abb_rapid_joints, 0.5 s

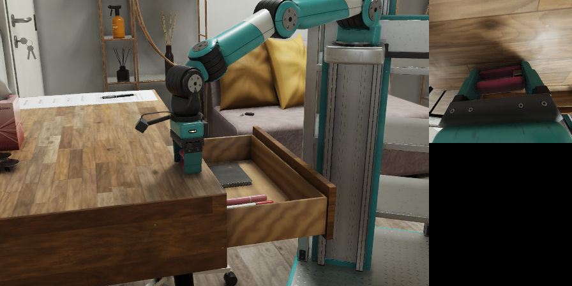R joints 32 86 34 0 60 20, 774 -436 776, 0 0 -100, -78 -62 0, 74. Torso joints 698. Camera 1748 -45 1150, -91 -30 -30, -31 95 -1
MoveAbsJ [31.7,85.9,33.9,0.0,60.2,20.0], vmax, fine, tool0;
g_MoveTo 74.1;
Set_torso [698.3];

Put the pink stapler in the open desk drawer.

MoveAbsJ [31.8,72.8,54.8,0.2,52.5,11.9], vmax, fine, tool0;
g_MoveTo 64.0;
